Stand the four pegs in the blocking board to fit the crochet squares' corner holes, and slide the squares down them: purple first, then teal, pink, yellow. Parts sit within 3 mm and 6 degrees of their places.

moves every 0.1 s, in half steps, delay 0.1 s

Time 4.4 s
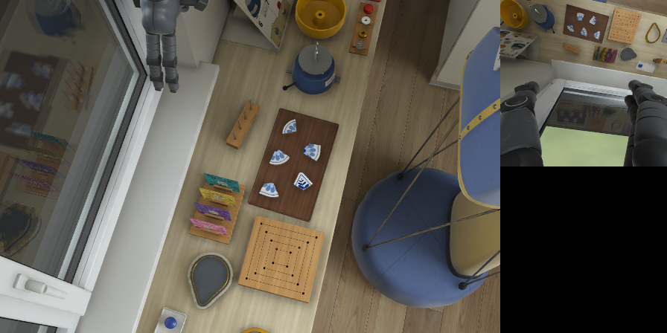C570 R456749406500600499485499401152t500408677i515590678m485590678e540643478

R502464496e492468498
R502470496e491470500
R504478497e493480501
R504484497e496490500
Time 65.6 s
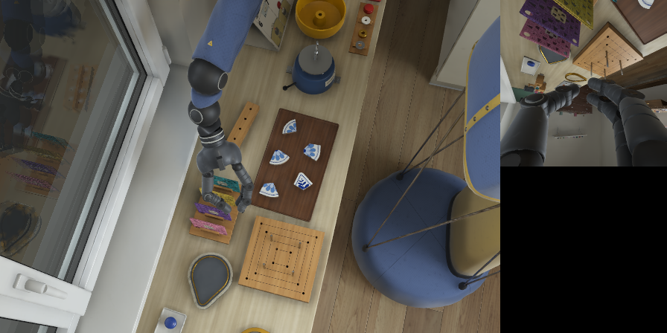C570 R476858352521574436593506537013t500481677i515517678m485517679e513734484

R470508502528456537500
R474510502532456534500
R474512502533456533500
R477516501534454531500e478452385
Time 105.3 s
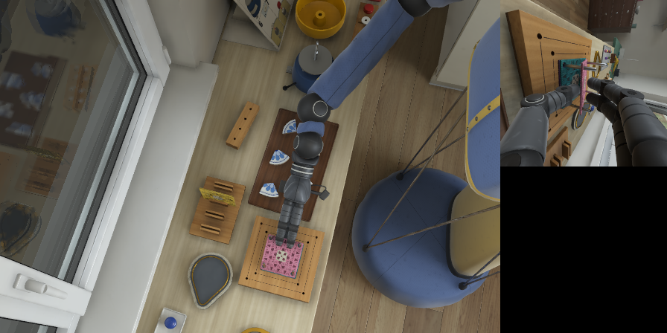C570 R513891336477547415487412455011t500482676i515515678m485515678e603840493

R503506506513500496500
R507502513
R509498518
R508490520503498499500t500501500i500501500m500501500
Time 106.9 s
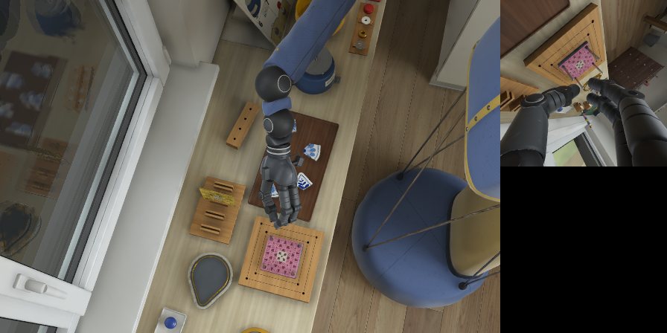C570 R505871347500568427570448451012t500482676i515516678m485516678e562812502

R460474516514450534500
R460476516514448534500
R457478518514448534500
R455480517515450532500
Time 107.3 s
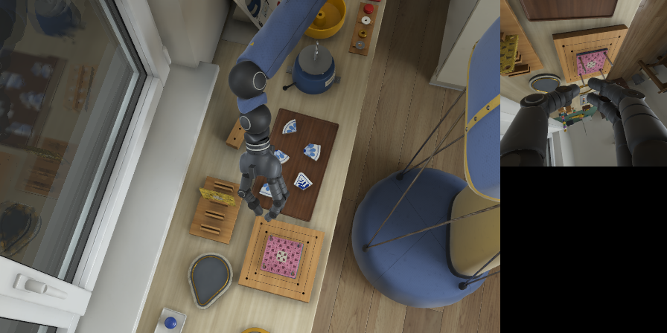C570 R497867351507575434593471476012t500482676i515516678m485516678e550801500

R455482517516448531500
R455484517517448532500
R455486517517448532500
R455488517517448529500
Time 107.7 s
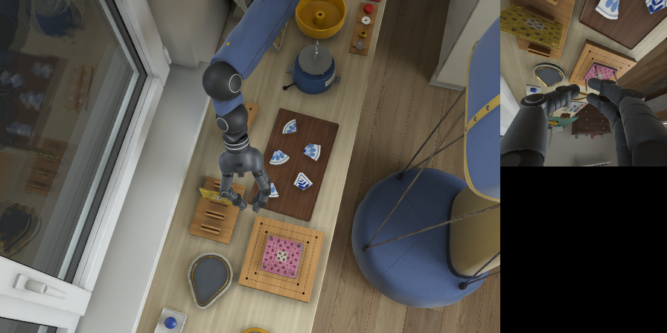C570 R487864355511584446599495513012t500482676i515516678m485517678e535785494

R455490517518448527500
R457492518520448526500
R459494515521446524500
R460498513521446524500
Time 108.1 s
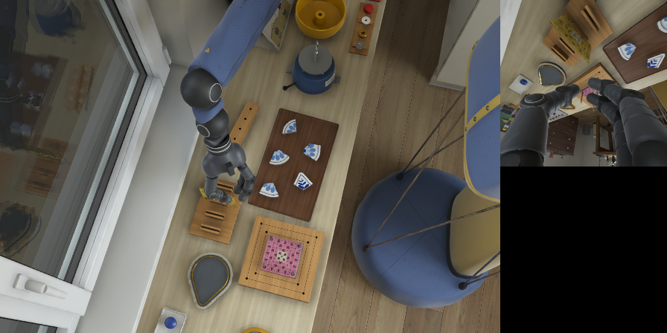C570 R477863360511592462586510551012t500482676i515516678m485517678e523770485

R464502513524446524500
R469506513525448522500
R471508508526446520500e455422421
R477512506528448516500e458412415
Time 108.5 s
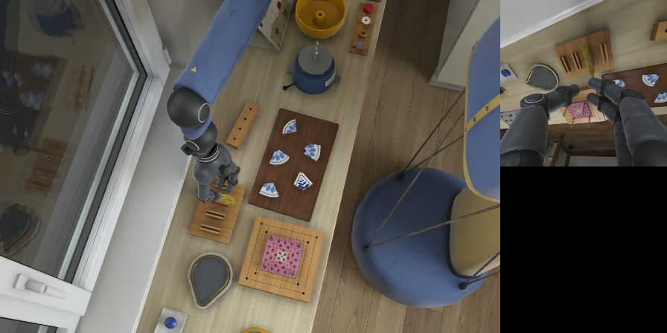C570 R468865364507599485551510585012t500482676i515516678m485517678e512752469

R482514504524456515500e470440424
R489520503520468510500
R496518503511482506500
R500512500
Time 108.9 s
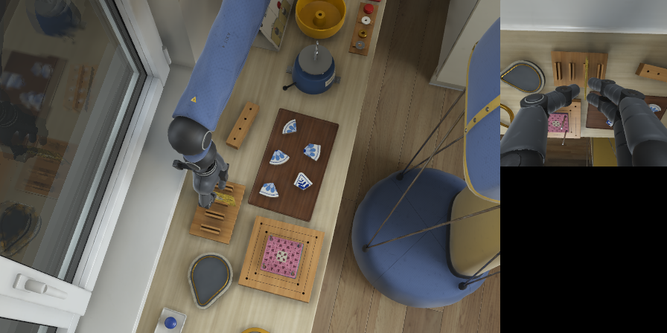C570 R464869365501600499528501596012t500482676i515516678m485517678e508744458

R503508499
hold
hold
hold
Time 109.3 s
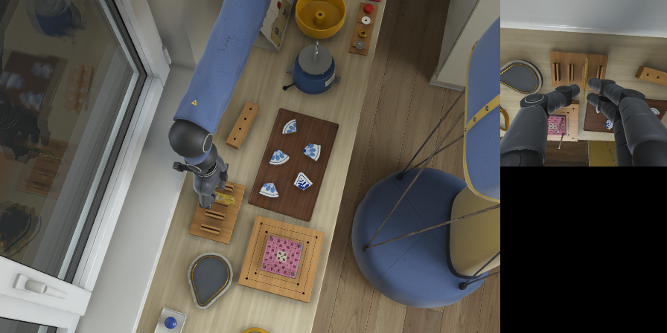C570 R464870366501600499527500596012t500482676i515516678m485517678e508744456

hold
hold
hold
R500512500502500501500
R499528502
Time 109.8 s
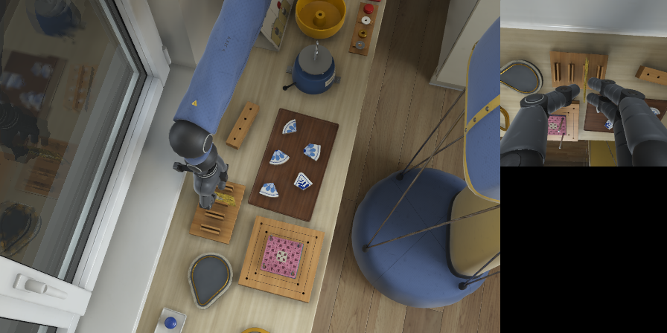C570 R464871366501600499527500596012t500482676i515516678m485517678e508745456

R500530500501500503500
R501526498
R501522498
R503518499
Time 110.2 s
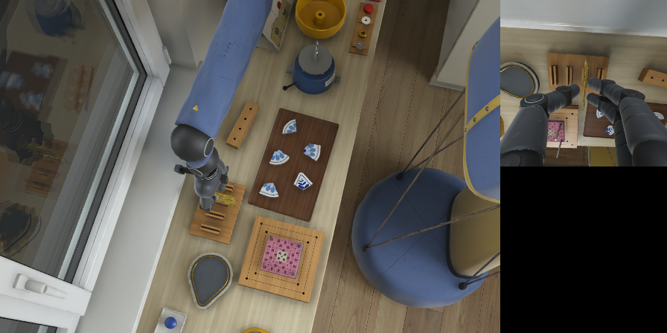C570 R464877366500600500527500596012t500482676i515516678m485517678e508749455

R503510499
R501502498
hold
hold
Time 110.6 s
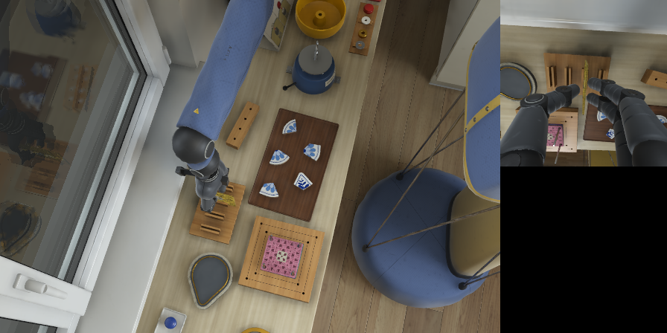C570 R464879366500600500527500596012t500482676i515516678m485517678e508750455

Rt500503500i500496500m500495500
Rt500504500i500495500m500494500
Rt500504500i500495500
Rt500504501i500495500m500494500
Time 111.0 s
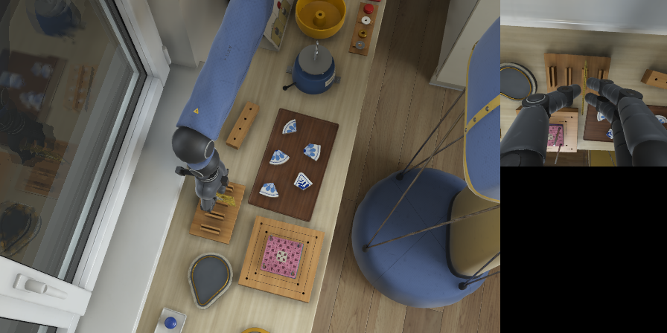C570 R464879366499600500527500596004t500485676i515512678m485512678e508750455

Rt500504501i500495500m500495500
Rt500501500i500499500m500498499
Rt500503498i500497499m500496498
Rt500507496i500495497m500494497
Rt500509495i500493496m500492496
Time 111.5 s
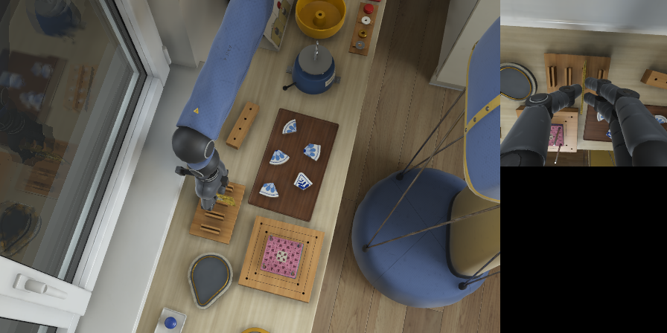C570 R464879366499600500527500596001t500487677i515510678m485510679e508750455

hold
Rt500509496i500493497m500491496
Ri500493498m500492497
hold
R502488496
R504476497
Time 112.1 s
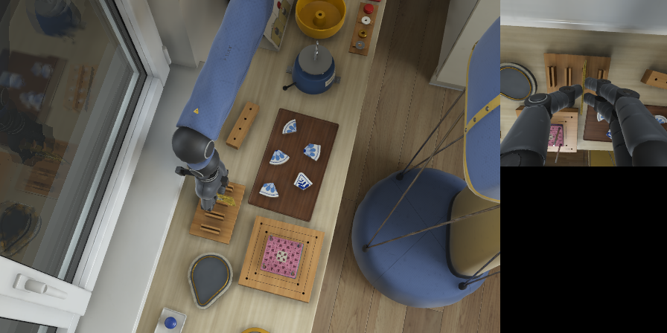C570 R464879366499600500527500596000t500487676i515509678m485509678e508749455

R503452499
R505430498
R525416490e491448509
R548414485e487424503
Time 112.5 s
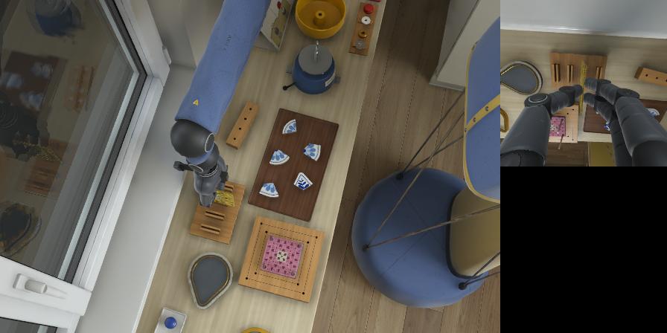C570 R465868366499600500527500596000t500488676i515510678m485509678e508744457

R567420478501502498500e491422504
R570432478497508496500e494430503
R551458484485522486500e507476539
R530480491472538476500e519528577
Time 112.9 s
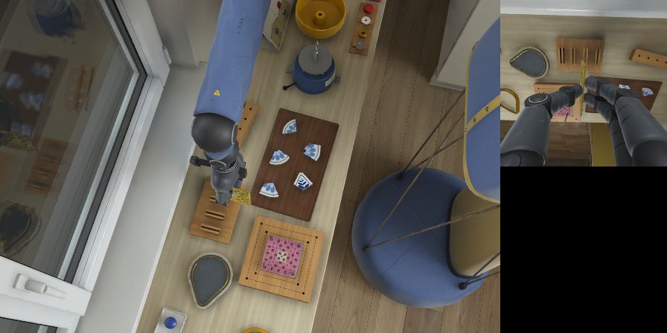C570 R479851361502600495535504594000t500488676i515510678m485509678e506727462

R521496495467546472500
R520498492468548470500
R522496489469548468500
R524500483469548468500
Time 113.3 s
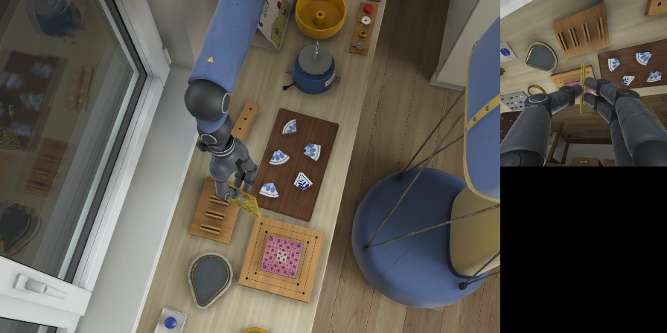C570 R483850360517594470566512574000t500488676i515510678m485509678e513740480

R529502479472548467500
R531504480474548464500
R531506480475548462500
R531510480476548463500
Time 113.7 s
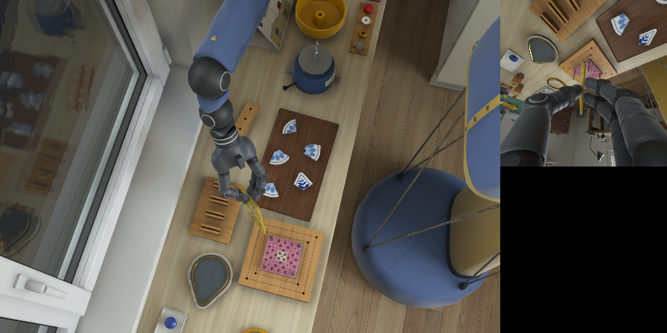C570 R490851355524580446590503544000t500488676i515510678m485509678e523759494

R532512478477546461500
R532512476478544459500
R533514474479544458500
R533516474481544459500
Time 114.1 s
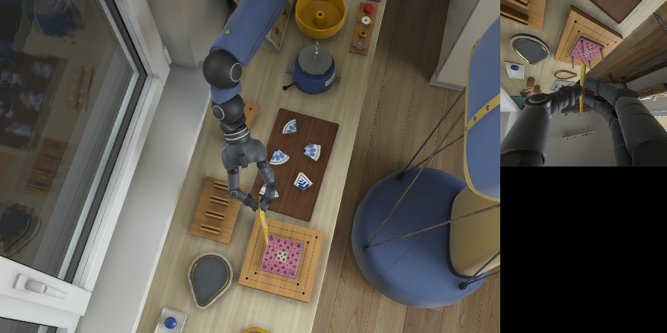C570 R496853350524563426597478512000t500488676i515510678m485509678e536780502

R535518475481542459500
R534518477480542456500
R532522476481542454500
R532524476481540454500
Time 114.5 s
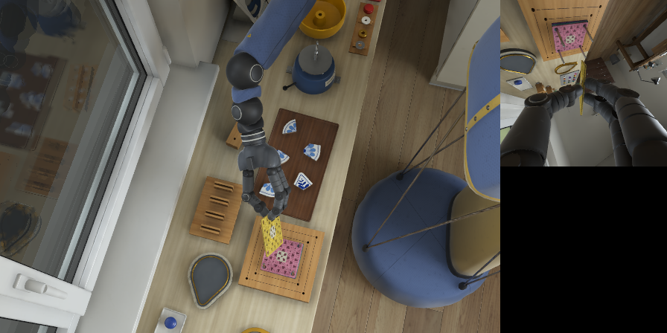C570 R503857345516546413584447488000t500488676i515510678m485509678e554800507

R531524475480540456500e591584507
R530528477481540454500
R528530481481540454500
R525532482482538452500
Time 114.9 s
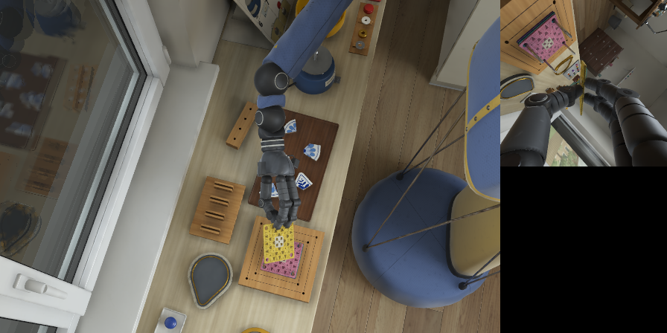C570 R509863340502530405555420476000t500488676i515510678m485509678e574818507

R523532482481538454500
R520536483481538454500
R516538486479538453500
R512542490481536454500
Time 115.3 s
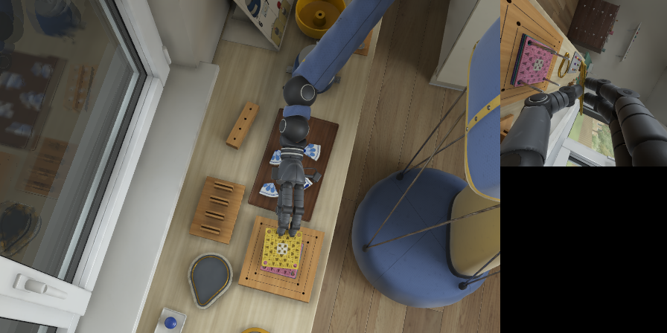C570 R513870338484519403516404479000t500488676i515510678m485509678e596833503

R510540494485526468500
R505532494490516481500
R502522496496510491500
R502516496
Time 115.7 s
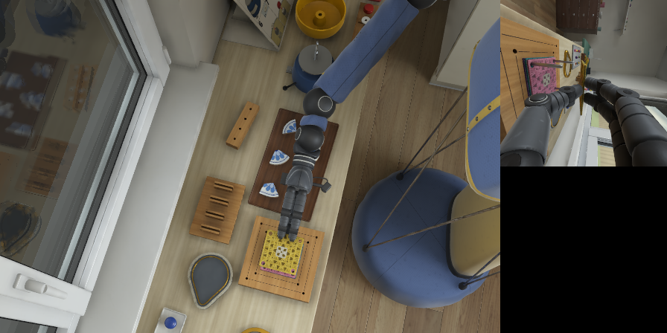C570 R514877337475515404496401485000t500488676i515510678m485509678e607839498

R501508498
hold
hold
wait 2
Ri500492497
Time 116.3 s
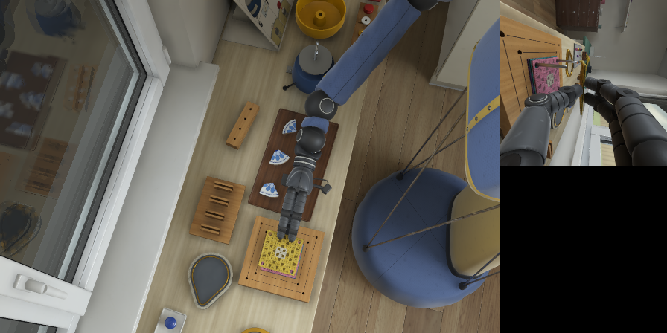C570 R513879337473515405496401485000t500488676i515509678m485509678e608840498

hold
hold
R503506499497498501500
R504512500495496502500
R504514500
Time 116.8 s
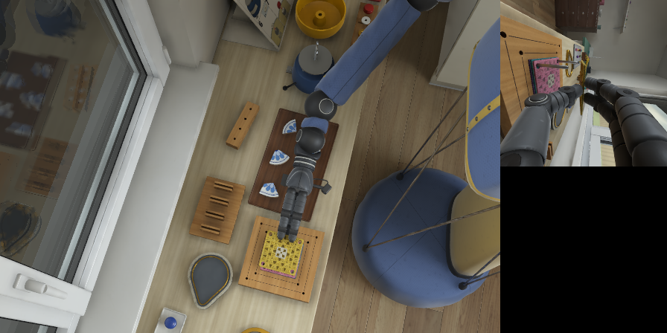C570 R514880337475513404497401487000t500488676i515509678m485509678e608840497

R503514499497498501500
R503510499
R501508498
R501510498
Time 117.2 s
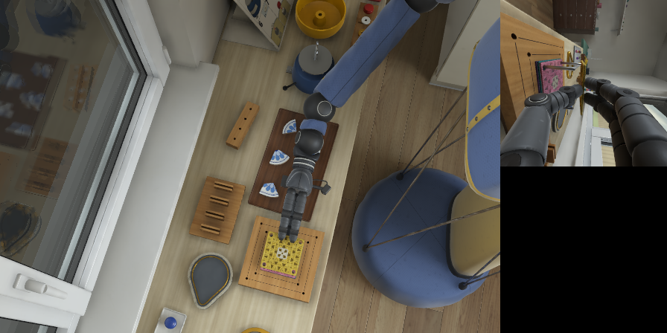C570 R514883337476512404497401489000t500488676i515509678m485509678e608840496

R502512496
R502512496
R500514496
R499514497
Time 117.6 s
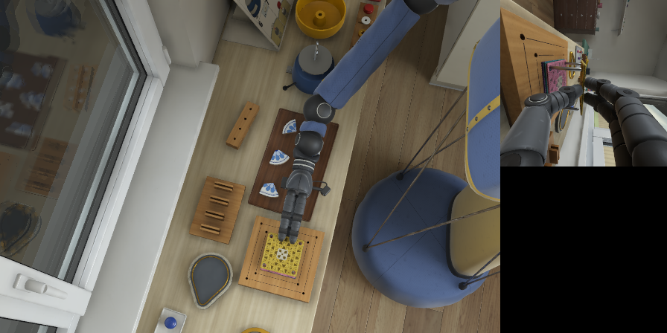C570 R514886337476512404497401489000t500488676i515509678m485509678e608841495

R501514498
hold
hold
R501498498
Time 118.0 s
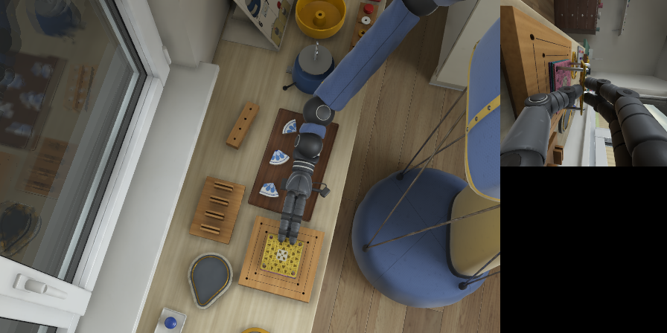C570 R514888337476512404497401489000t500488676i515509678m485509678e608841494

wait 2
R501494498508502497500t500507497i500494497m500495498
R499492497518502496500t500502499i500498499m500498499
R498490495525502495500t500499500i500501500m500501500
R498494495529502492500t500498500i500502500m500502500
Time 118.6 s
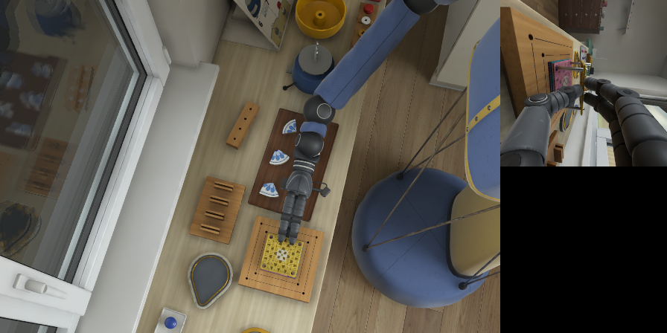C570 R514888337475518405495402482000t500487676i515510678m485510678e607840496

R498502495527500491500t500497500i500503500m500503500
R500510496524500492500t500496500i500504500m500504500e463484506
R501514494523500494500i500504500
R500514496523500494500
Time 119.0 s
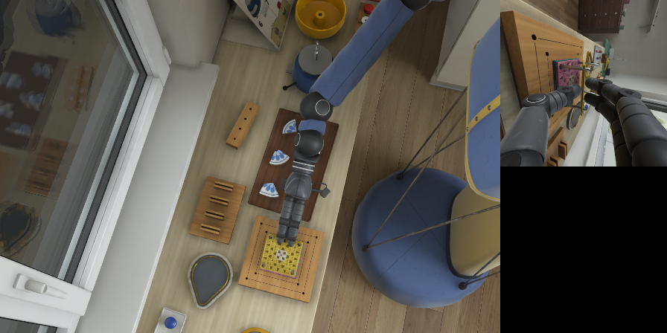C570 R513889337476540411489408462008t500483676i515513678m485513678e600837497

R502512501519500494500
R505506507513498497500m500501500
R507504513507498499500i500501500m500501500
R507498517
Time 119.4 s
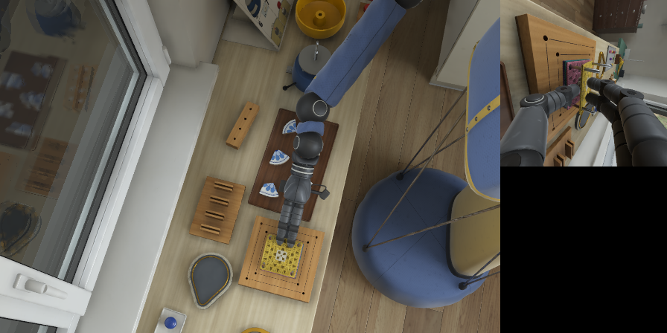C570 R514892338478550417487414451011t500482676i515515678m485515678e596835498

R506482519505500498500t500501500i500502500m500502500
R507466517508500497500t500500501
R505456512508500497500i500501500
R503456506508500497500
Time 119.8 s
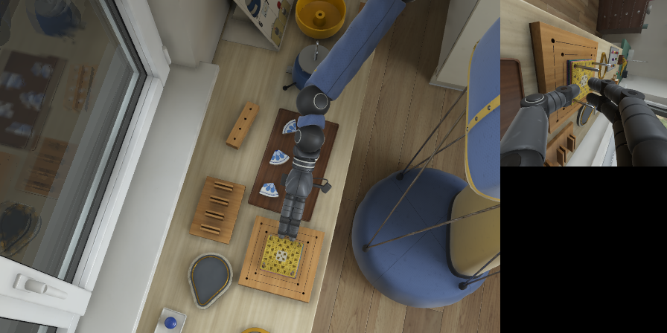C570 R515888342478554419486416448012t500482677i515517678m485516678e595833502

R504472502
hold
hold
R501498498502500501500
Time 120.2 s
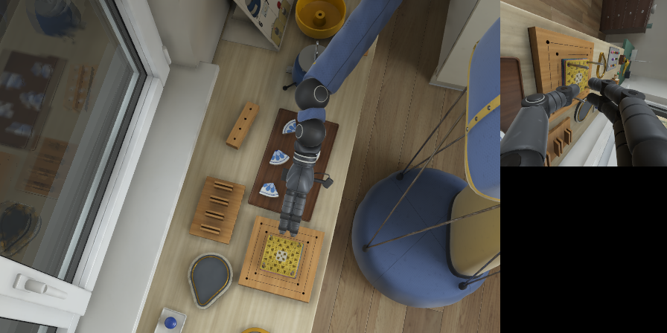C570 R515883343479557420485417446013t500482677i515517678m485517678e594831503

hold
hold
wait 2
R502500496
hold
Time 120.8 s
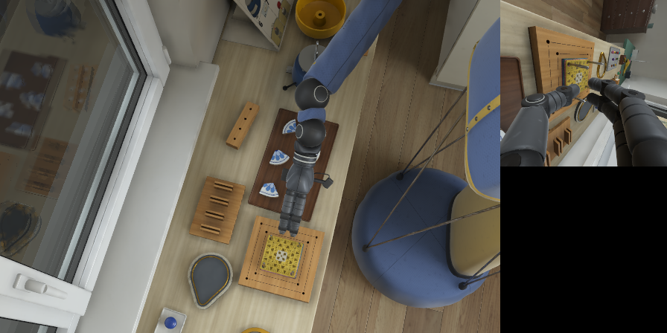C570 R515883343478557421485418445013t500482677i515517678m485517678e593831503

hold
hold
R503472504t500492500i500507500m500508500
R504446509t500484500i500516500m500516500
R505436512t500477500i500523500m500523500
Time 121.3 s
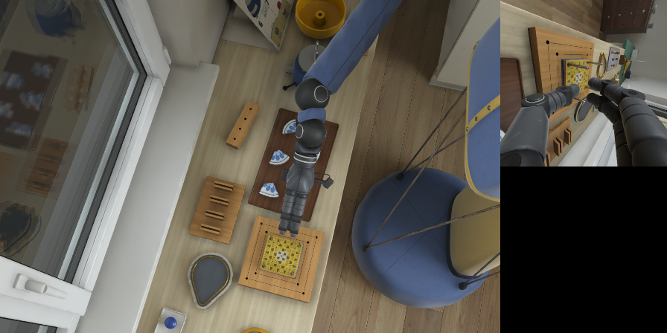C570 R515879344478557421485418445020t500478677i515520678m485520678e593830504

R506438510t500481500i500520500m500519500
R505438507
R503442506
R503464504
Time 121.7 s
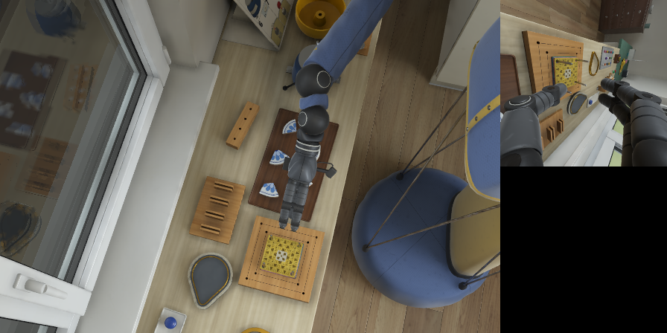C570 R516866346478557421485418445062t500457677i515542678m485541678e590826508

hold
R503498499
hold
hold
